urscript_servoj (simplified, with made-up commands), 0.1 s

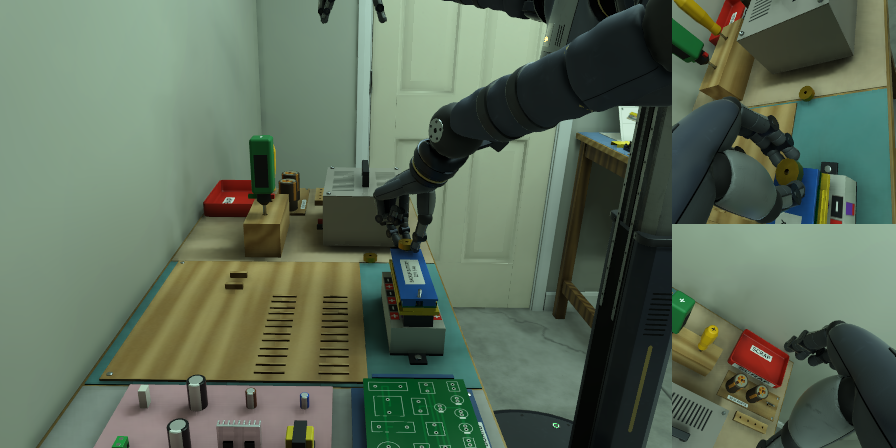R joints 100 47 -71 121 -106 98 -110, 484 -155 437, 0 0 -100, 100 0 0, 96, tips 15 -12 123, 21 106 124, 4 106 125, -13 107 122, -28 104 102. L joints 68 74 -105 125 57 -28 8, 378 214 101, -1 0 -100, -58 81 0, 18, tips 15 -29 124, 24 -61 125, 6 -64 125, -9 -41 63, -21 -39 57. Torso joints 837. Base. Camera 443 1026 430, 6 -93 -35, -100 -6 1
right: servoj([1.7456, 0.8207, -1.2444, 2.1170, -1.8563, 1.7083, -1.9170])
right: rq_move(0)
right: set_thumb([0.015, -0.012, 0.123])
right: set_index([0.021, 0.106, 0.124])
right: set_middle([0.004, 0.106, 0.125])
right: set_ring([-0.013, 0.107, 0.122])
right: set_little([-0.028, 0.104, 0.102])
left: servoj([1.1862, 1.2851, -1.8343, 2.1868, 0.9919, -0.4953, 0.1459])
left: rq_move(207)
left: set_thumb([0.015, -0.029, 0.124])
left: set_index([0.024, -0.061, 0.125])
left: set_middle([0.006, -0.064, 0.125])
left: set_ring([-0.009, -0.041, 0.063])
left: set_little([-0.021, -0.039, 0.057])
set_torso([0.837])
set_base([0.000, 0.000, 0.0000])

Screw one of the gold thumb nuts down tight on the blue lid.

right: servoj([1.7450, 0.8202, -1.2449, 2.1153, -1.8570, 1.7075, -1.9181])
left: servoj([1.2711, 1.2623, -1.8997, 2.1254, 1.3283, -0.4813, -0.2801])
left: rq_move(246)
left: set_thumb([0.015, -0.040, 0.121])
left: set_index([0.023, -0.057, 0.124])
left: set_middle([0.006, -0.058, 0.123])
left: set_ring([-0.010, -0.041, 0.061])
left: set_little([-0.020, -0.039, 0.056])
set_base([0.000, 0.000, 0.0002])
